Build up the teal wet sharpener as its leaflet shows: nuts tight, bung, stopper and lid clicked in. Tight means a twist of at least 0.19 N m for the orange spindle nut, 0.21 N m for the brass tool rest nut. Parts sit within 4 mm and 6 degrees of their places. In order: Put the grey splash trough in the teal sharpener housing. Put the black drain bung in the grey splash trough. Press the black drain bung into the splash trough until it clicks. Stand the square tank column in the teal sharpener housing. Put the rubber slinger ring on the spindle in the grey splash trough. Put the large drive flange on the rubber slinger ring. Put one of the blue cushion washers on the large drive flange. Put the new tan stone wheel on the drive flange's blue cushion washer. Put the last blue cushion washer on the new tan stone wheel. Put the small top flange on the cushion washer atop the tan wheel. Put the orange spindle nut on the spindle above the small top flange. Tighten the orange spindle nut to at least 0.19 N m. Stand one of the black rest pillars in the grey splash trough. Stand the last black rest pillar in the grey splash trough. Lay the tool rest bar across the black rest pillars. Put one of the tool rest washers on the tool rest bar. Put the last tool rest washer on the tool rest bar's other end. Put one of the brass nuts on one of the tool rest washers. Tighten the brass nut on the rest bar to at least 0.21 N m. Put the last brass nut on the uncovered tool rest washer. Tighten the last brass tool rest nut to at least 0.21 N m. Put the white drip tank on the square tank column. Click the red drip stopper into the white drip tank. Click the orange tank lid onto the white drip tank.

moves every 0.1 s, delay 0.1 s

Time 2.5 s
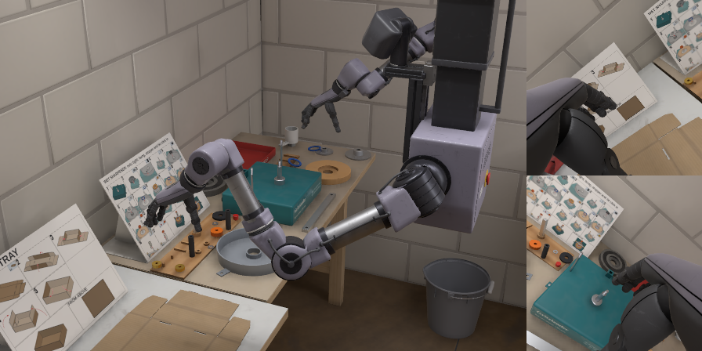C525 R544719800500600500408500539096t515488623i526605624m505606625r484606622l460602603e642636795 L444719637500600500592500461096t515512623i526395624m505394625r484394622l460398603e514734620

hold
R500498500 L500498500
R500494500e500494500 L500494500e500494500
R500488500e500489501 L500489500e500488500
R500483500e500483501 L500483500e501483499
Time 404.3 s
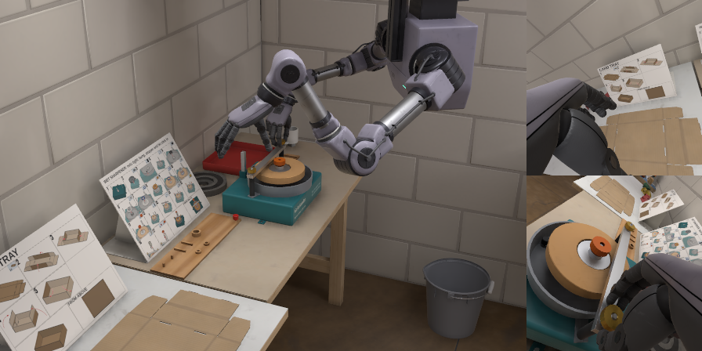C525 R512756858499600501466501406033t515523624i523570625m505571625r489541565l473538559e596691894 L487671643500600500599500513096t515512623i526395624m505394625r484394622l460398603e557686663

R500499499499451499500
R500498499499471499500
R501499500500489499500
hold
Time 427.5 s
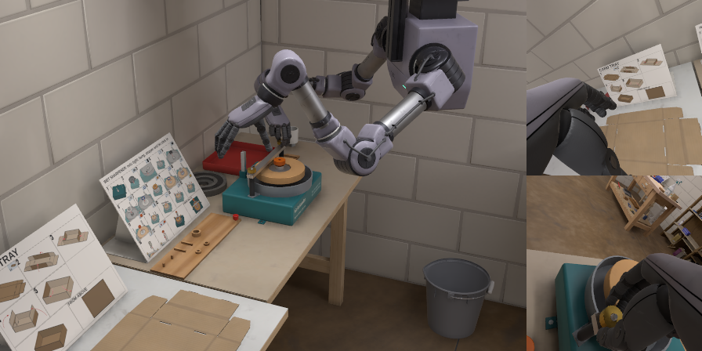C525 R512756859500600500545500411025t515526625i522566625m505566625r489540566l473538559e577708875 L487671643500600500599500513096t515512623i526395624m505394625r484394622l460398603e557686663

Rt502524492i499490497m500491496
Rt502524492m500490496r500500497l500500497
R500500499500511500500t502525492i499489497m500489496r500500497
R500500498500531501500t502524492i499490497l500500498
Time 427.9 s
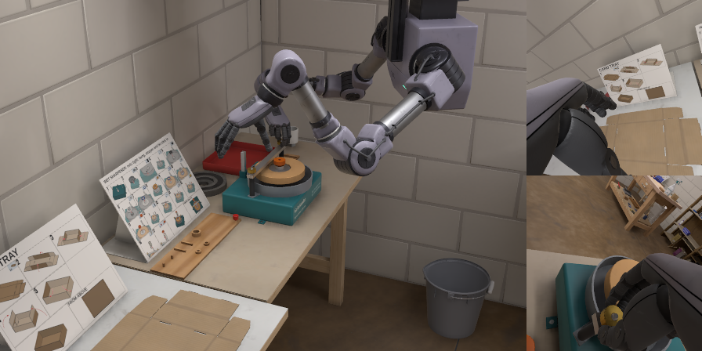C525 R512757859501600500540500408022t515528625i522564625m505565625r489540562l473538556e578708876 L487671643500600500599500513096t515512623i526395624m505394625r484394622l460398603e557686663

R501500498500546501500r500500497l500500498
R500500499500552500500t502522493i499491498r500501497l500500498
R500500499500551500500t502521494i499492498m500490497l500501498
R500500499500550501500t503520494i499493498m500491497r500501498l500501498
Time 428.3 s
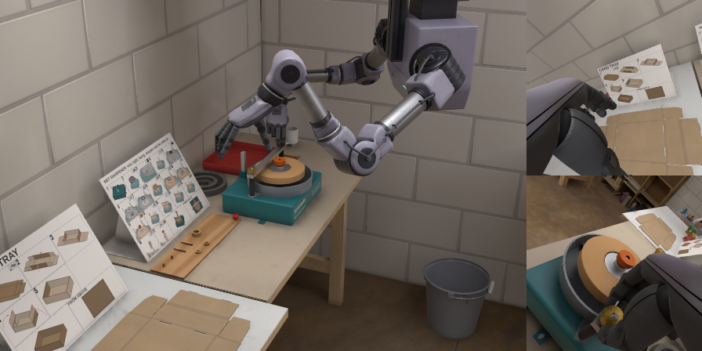C525 R512757858501600501472501404022t514528625i522564625m505565625r488541558l473538554e594694892 L487671642500600500599500513096t515512623i526395624m505394625r484394622l460398603e557685663

R499500499500549501500t503518495m500492497r500501498l500501498
R499500499499546501500t503516495i500494498m500493497l500501498
R499500499499545502500t502515496m500492497r500501499
R499500499500547501500r500501499l500501499
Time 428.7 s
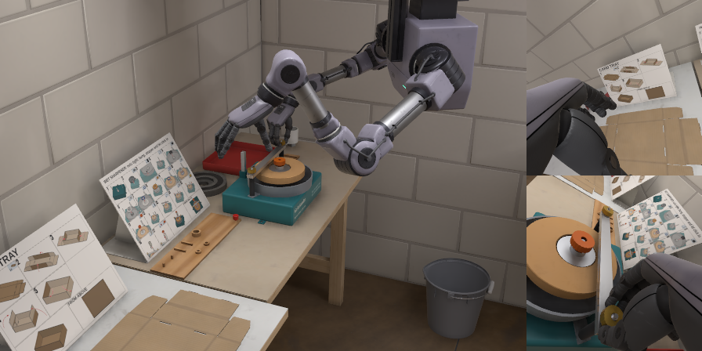C525 R512757858501600500417501444022t515528625i522565625m505566625r488542556l472539552e606688897 L487671643500600500599500513096t515512623i526395624m505394625r484394622l460398603e557685663

R499500498501550501500t502516495l500501499
R498500499501553501500
R498500500501552501500t503517495
R498500501501552500500t504518495m500491497
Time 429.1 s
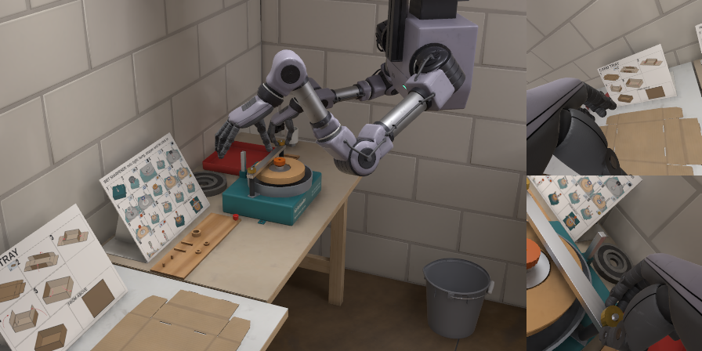C525 R511757858500600499401500515022t513527624i522564625m505566625r488543556l472540551e615713875 L487671643500600500599500513096t515512623i526395624m505394625r484394622l460398603e557686663

R499500501501552500500t505520494i499493498m500490496
R499500501501553500500
R499500501501552499500t506520494
R499500501501552498500
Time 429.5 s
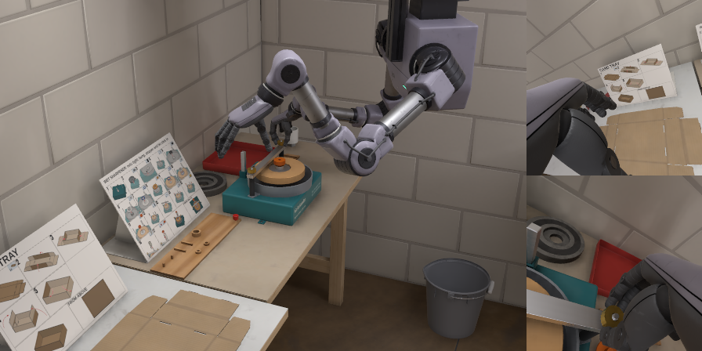C525 R511757858499600498438501578022t512528624i522564625m505565625r488543556l472540551e606729844 L487671642500600500599500513096t515512623i526395624m505394625r484394622l460398603e557686663

R500500501502548498500
R500499501502530499500
R502500501501512499500
Rt502517495m500487495
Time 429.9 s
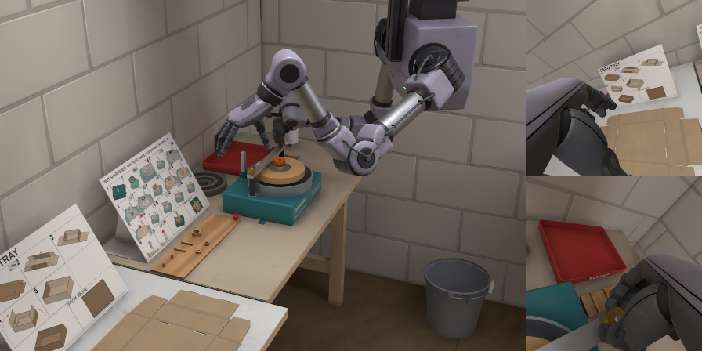C525 R510757858499600499478500598019t518531624i522562624m505567625r488543556l472540551e595731833 L487671642500600500599500513096t515512623i526395624m505394625r484394622l460398603e557686663

hold
Rt500511497i500497499m500491497
R502500500t500503499i500499500m500497499
R501500499t500499500i500501500m500501500
R502500500
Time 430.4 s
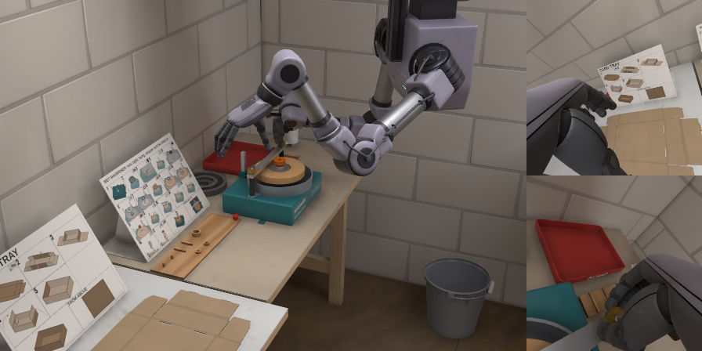C525 R510756858499600500479500598020t518530624i522562624m505568626r488543556l472540551e594731833 L487671642500600500599500513096t515512623i526395624m505394625r484394622l460398603e557686663

R504500502500497499500t500499500i500501500m500501500
R504500502500485499500t500499500i500501500
R503500500501472499500t500497500i500503500m500503500
R503501500501466500500t498494500i501507500m500504500r500499503l500499503
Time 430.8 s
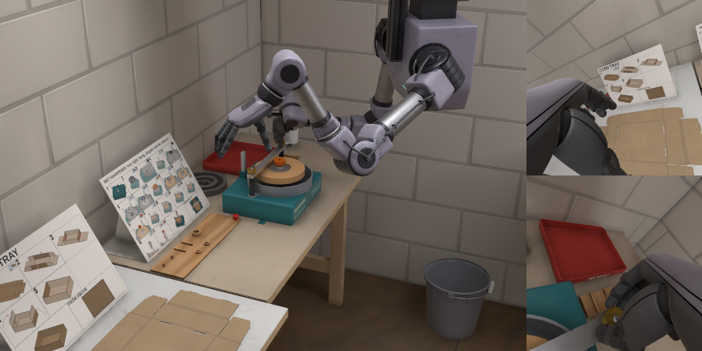C525 R510756858500600500465500594025t519527624i522565625m505569626r488543556l472540551e599731836 L487671642500600500599500513096t515512623i526395624m505394625r484394622l460398603e557685663

R502500500500469500500t497494500i501508500m500503500r500497506l501498505
R501500500500481500500i500505501r500498507l501498506
R500500499500492500500t498499500r500498506l500499505
R500500499t499500500r500500505l500499504
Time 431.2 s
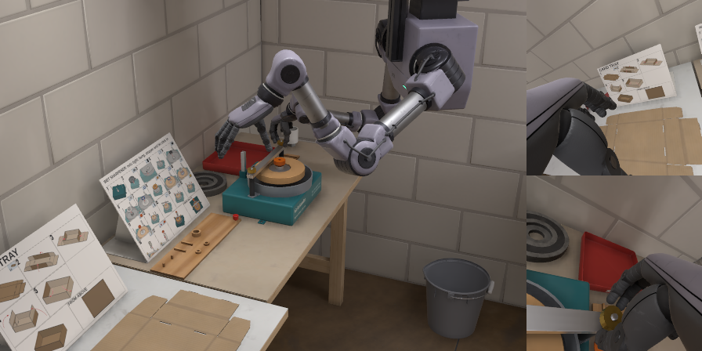C525 R511757858500600501435500576036t516522624i523572625m505572626r489540562l473538556e606729844 L487671643500600500599500513096t515512623i526395624m505394625r484394622l460398603e557685663

hold
Rr500500502
hold
Rt500502500i500497500m500497500
R500500501t500505500i499494499m500494499
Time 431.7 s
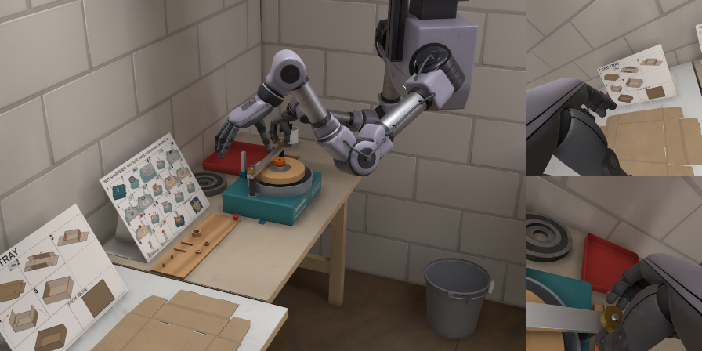C525 R511756858500600500434500575035t515522624i523572626m505572626r489540566l473537559e606729844 L487671642500600500599500513096t515512623i526395624m505394625r484394622l460398603e557686663

hold
R500500501t500504500i499495500m500494500
Rt500499500i500496500m500495500
hold
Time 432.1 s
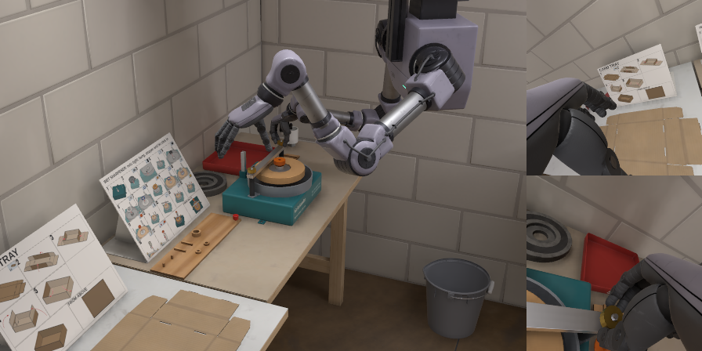C525 R511756858500600500434500575026t515525624i522566625m505566625r489540566l473537559e606729845 L487671642500600500599500513096t515512623i526395624m505394625r484394622l460398603e557686663

R500500500500503500500m500501500
R500500500499512500500t501516496i500494498m500493497r500500499l500501499
R500500500500522500500t503530491i499487496m500486494r500500497l500500498
R500500500500526500500t503529490i499486495l500500497
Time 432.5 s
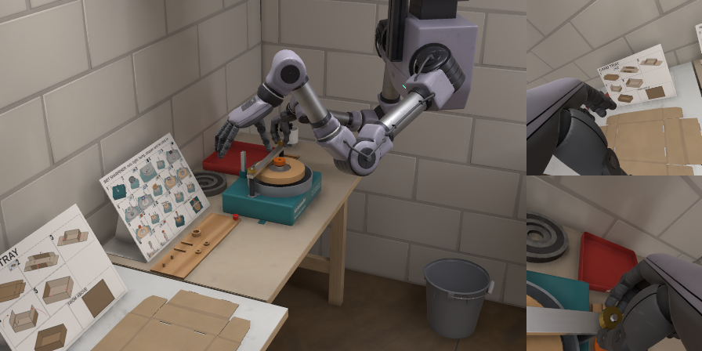C525 R511756859500600500444500583023t514526624i522564625m505564625r489540566l473538559e603730840 L487671642500600500599500513096t515512623i526395624m505394625r484394622l460398603e557686663

R500500500500527500500r500500497
R500500501500528500500t507531489i499485495m500484493r500500497l500500498
R502500501501528499500t506533486i499485494m500482491l500500498
R503500502501528499500t507535485i499485494m500480490r500500497l500500498
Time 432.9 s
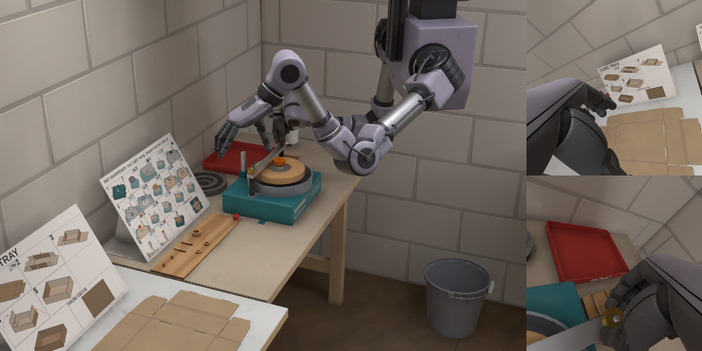C525 R510756858499600500480500598021t513528624i522561624m505565626r489540562l473537556e593731833 L487671642500600500599500513096t515512623i526395624m505394625r484394622l460398603e557686663

R503501501500525499500r500500497l500500498
R504500501500515499500t509535485l500501498
R504500501500506499500i499486495m500479490r500501497l500501498
hold
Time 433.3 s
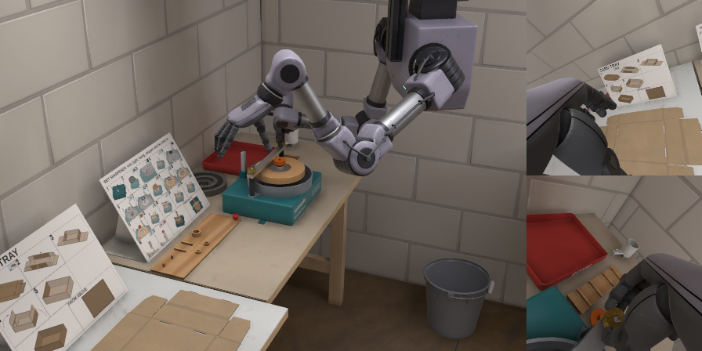C525 R510756859499600500508500600021t511528624i522561624m505566625r489540558l473538553e587730831 L487671642500600500599500513096t515512623i526395624m505394625r484394622l460398603e557686663

hold
R501501500t507526491i499489496m500486494l500501499
R500501500t502508499i500497499m500496499r500500501l500501500
R501501500t500499500i500501500m500501500l500500501
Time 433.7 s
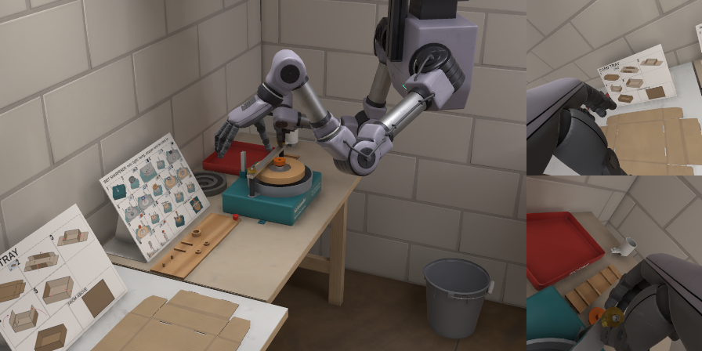C525 R510756859500600500508500600022t512527624i522562625m505565625r488541557l473539552e587730831 L487671643500600500599500513096t515512623i526395624m505394625r484394622l460398603e557685663

R503501500500497499500l500499501
R503501500500481500500t501500500i500501500
R501501500500464500500t500500499m500501500
R501501500500455500500t500497500i500502500m500503500
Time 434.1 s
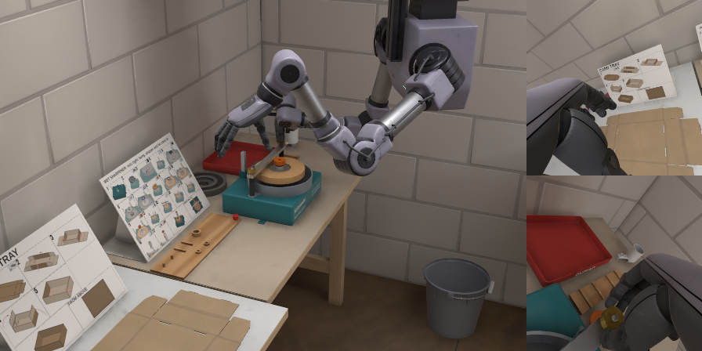C525 R511757859500600500474500597027t512524624i522564625m505567625r488541558l473538553e594731833 L487671642500600500599500513096t515512623i526395624m505394625r484394622l460398603e557685663

R500500499500456500500t501495500i501507500m500506500r500499503l500500502
R501499499500470500500t502495500i501508500m500504500r500499505l500499504
Rt502498500i501506500r500499506l500499505
Rt502501500i500502500r500500505l500500504
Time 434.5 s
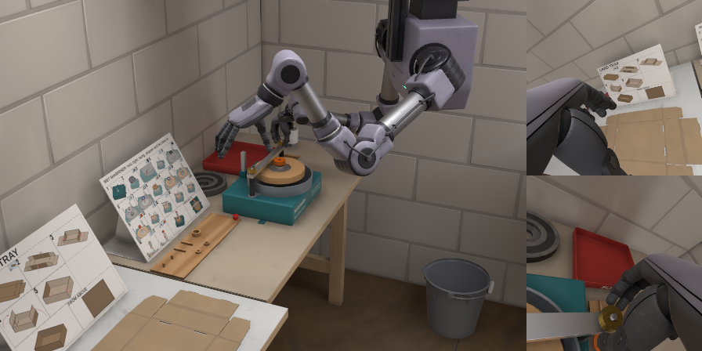C525 R511757859501600501443500582037t514520624i523572625m505572625r489540562l473537556e604730841 L487671643500600500599500513096t515512623i526395624m505394625r484394622l460398603e557685663

Rl500500503
Rr500500502
hold
Rt500501500m500498500r500500501
Rt500505500i500496500m500495500
Rm500495500
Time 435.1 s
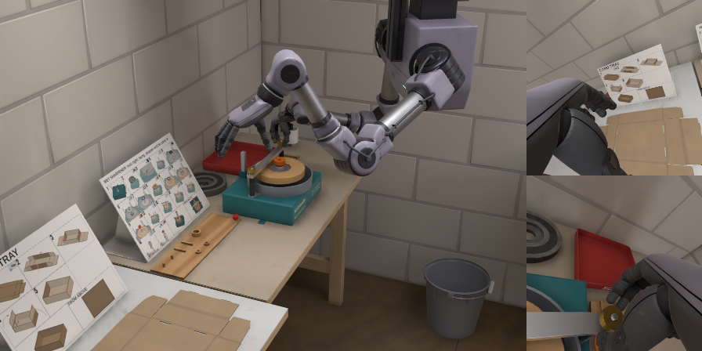C525 R511757858500600500443500582034t515522624i523572625m505571625r489540566l473537559e604730841 L487671642500600500599500513096t515512623i526395624m505394625r484394622l460398603e557686663

Rt500504500m500495500
Rt500501500i500496500m500495500
Rt500499500m500494500
Ri500496500m500500499
Ri500496500
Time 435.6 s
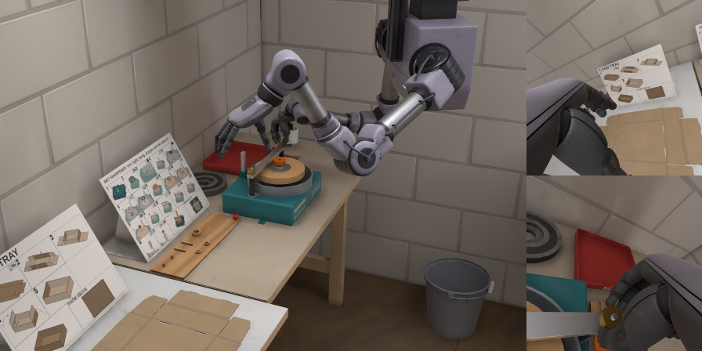C525 R511756859500600500443500582026t515524624i522565625m505565626r489540566l473537559e604730841 L487671643500600500599500513096t515512623i526395624m505394625r484394622l460398603e557686663

Ri500496500m500501499
Rt501507499i500498500m500496499
Rt502520494i499492497m500489496r500500498l500501498
Rt502522494i499491497m500489496r500500497l500500497
Rt502524492i499489496m500488495
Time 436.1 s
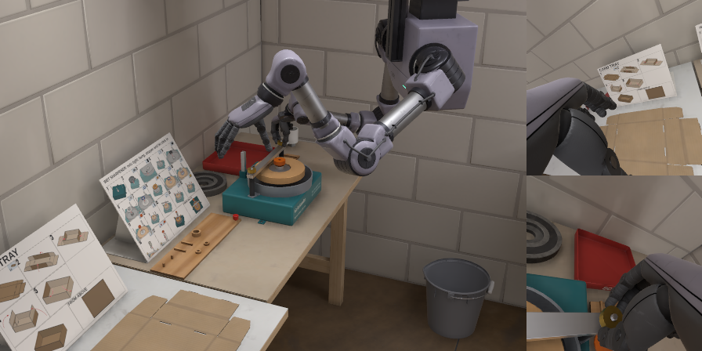C525 R511757858500600500443500582022t515527624i522564625m505564625r489540564l473538557e604730841 L487671642500600500599500513096t515512623i526395624m505394625r484394622l460398603e557686663

Rt502524492i499488496m500487495r500500497l500500498
Rt503525492i499487496m500486495r500500497l500500498
Rl500500498
R499500500500501500500r500500497l500500498
R500500500500509500500
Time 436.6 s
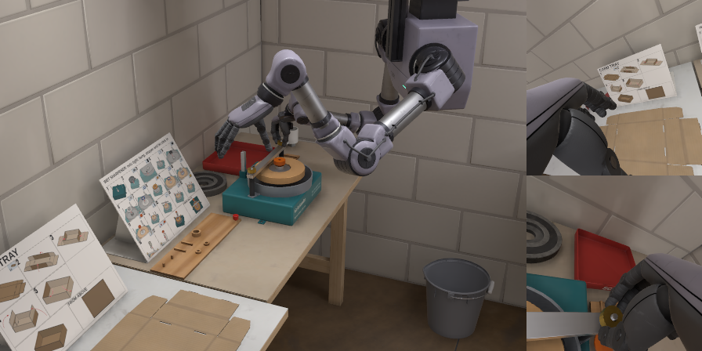C525 R511756859500600500443500582021t515527624i522563625m505563625r489540561l473537555e604730841 L487671643500600500599500513096t515512623i526395624m505394625r484394622l460398603e557686663

R500500500500519500500t503526491r500501497l500501498
R500500500500523500500t503528490m500486494l500501498
R500500501500523500500t506531488i499486494m500484492r500501498
R501500501500524500500t509534486i499484494m500482491r500501499l500501499
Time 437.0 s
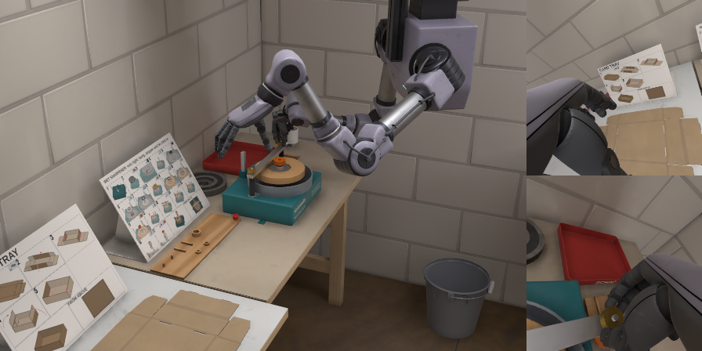C525 R511756858500600500466500594021t510527624i522562625m505564626r488541557l473538552e597731835 L487671642500600500599500513096t515512623i526395624m505394625r484394622l460398603e557686663

R501500501500525500500t511536485m500480491r500501499l500501499
R501500501500524499500t513536485r500501499
R502500501500523499500m500480490r500501499l500501499
R501500500500514500500
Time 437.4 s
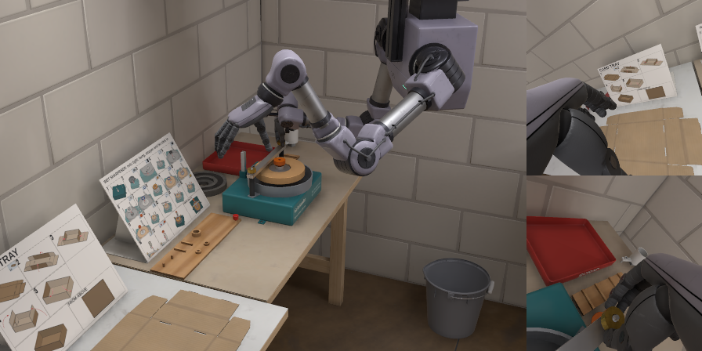C525 R511757859500600500500500600021t508527624i522562625m505563625r488542556l472539551e589731831 L487671643500600500599500513096t515512623i526395624m505394625r484394622l460398603e557686663

R498500500500506500500t514536484i499483493m500483491
hold
Rt515537484m500484492
Rt512528490i499486495m500488494
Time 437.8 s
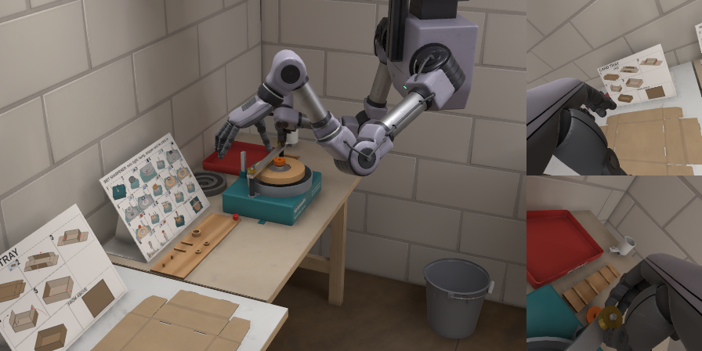C525 R511757859501600500508500600020t509527623i522563625m505562625r488543556l472540551e588730831 L487671643500600500599500513096t515512623i526395624m505394625r484394622l460398603e557686663

R499500500t504510498i500495499m500496498
Rt500499500i500501500m500501500
hold
R498500500500497500500t501499500i500501500
R498500499500481500500t501500500m500500499
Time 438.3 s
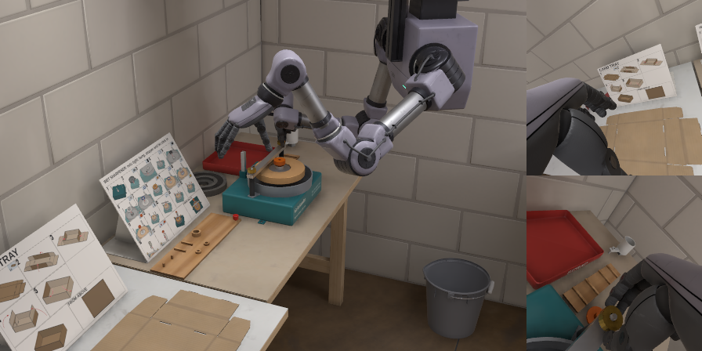C525 R511757859501600500507500600025t508525624i522565625m505564625r488543556l472540551e588731831 L487671642500600500599500513096t515512623i526395624m505394625r484394622l460398603e557686663

R498500499500463501500t501498500i500503500m500502500
R500500499500454501500t503495500i501506500m500507500r500499503l500499502
R500499499500456500500t505495500i501507500m500508500r500499505l500499504
R500499499500471500500t505498500i500504500m500506500r500499506l500499505
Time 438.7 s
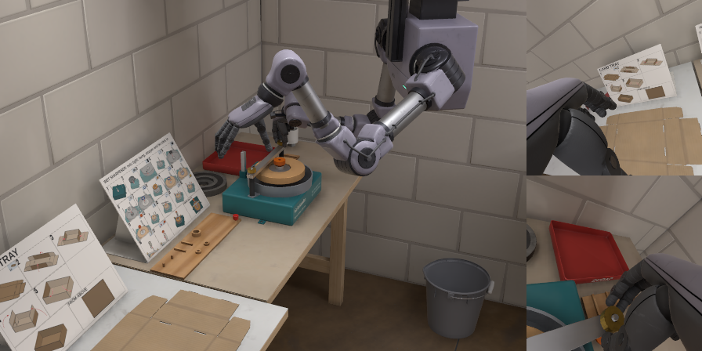C525 R511757859501600501451500587035t511521624i523570625m505570625r488542558l472539553e602731839 L487671642500600500599500513096t515512623i526395624m505394625r484394622l460398603e557685663

Rm500502500r500499506l500499505
Rr500499505l500499504
Rt501501500m500499500r500499504l500499503
Rl500499502
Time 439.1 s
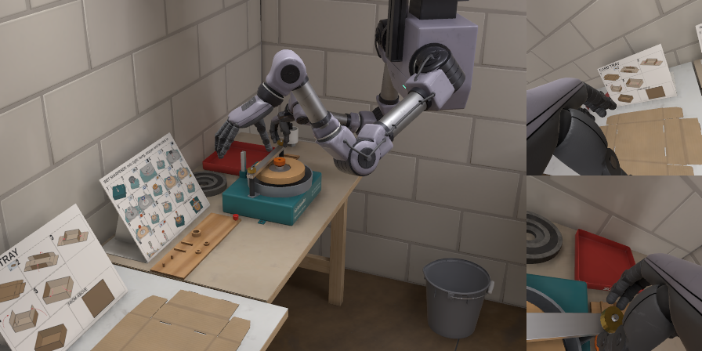C525 R511756858500600500443500582036t514521624i523572625m505572625r489541565l473538558e604730841 L487671642500600500599500513096t515512623i526395624m505394625r484394622l460398603e557685663

hold
Ri500499500m500499500l500500501
Rt501504500i500496500m500495500
hold
Ri500496500m500495500
Rt500503500i500496500m500495500
